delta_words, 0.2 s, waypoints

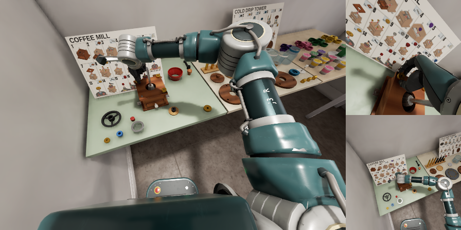R -179 396 470, 0 100 -1, -24 1 97, 14, tips 11 32 124, 24 62 125, 6 61 125, -10 40 61, -21 40 55. Base. Camera 514, 0 84 54, 100 0 0

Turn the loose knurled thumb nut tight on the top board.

R left 2 away 1 cw 17 close 14t510530487i497487495m499484492r500501497l500500499 B500500500
